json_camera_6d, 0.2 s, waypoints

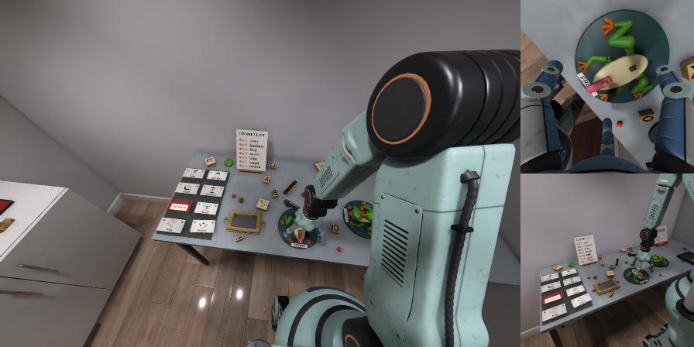R 169 221 702, -2 61 79, 91 -32 27, 135, tips 0 -77 148, 65 37 148, -65 38 148. Base. Camera 768, 0 -61 -79
{"arm": {"position": [0.169, 0.221, 0.702], "rotation": [-0.421, -0.722, 0.549, 0.907, -0.322, 0.272], "gripper": 0.135, "thumb": [0.000, -0.077, 0.148], "index": [0.065, 0.037, 0.148], "middle": [-0.065, 0.038, 0.148]}, "base": [0.000, 0.000, 0.000]}

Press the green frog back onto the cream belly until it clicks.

{"arm": {"position": [0.170, 0.211, 0.692], "rotation": [-0.413, -0.722, 0.555, 0.911, -0.321, 0.259], "gripper": 0.137, "thumb": [0.000, -0.072, 0.147], "index": [0.065, 0.037, 0.147], "middle": [-0.064, 0.037, 0.147]}, "base": [0.001, 0.000, 0.000]}
